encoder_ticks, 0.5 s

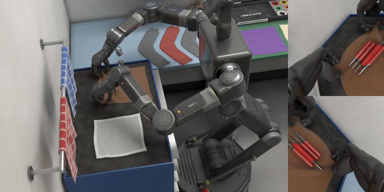R joints 83 44 -78 94 62 -66 38, 577 -179 974, 0 0 -100, 97 26 0, 23, tips 15 28 124, 24 67 125, 6 65 125, -10 41 66, -22 39 60. L joints 75 18 -66 86 45 -80 45, 580 14 975, 1 0 -100, -96 26 -1, 25, tips 15 -24 124, 23 -63 125, 6 -65 125, -10 -40 65, -21 -39 59. Torso joints 294. Base. Camera 474 1300 2286, -5 -70 -72, -99 13 -6
2993,2545,1165,3121,2751,1292,2482,23,15,28,124,24,67,125,6,65,125,-10,41,66,-22,39,60,2904,2251,1295,3026,2559,1138,2563,25,15,-24,124,23,-63,125,6,-65,125,-10,-40,65,-21,-39,59,294,0,0,2048

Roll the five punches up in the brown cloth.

2987,2554,1164,3135,2746,1292,2488,9,16,37,122,23,60,125,6,59,123,-10,41,61,-20,39,55,2898,2258,1294,3042,2555,1135,2571,8,15,-34,122,23,-57,123,6,-59,123,-9,-40,59,-20,-39,54,294,0,0,2048
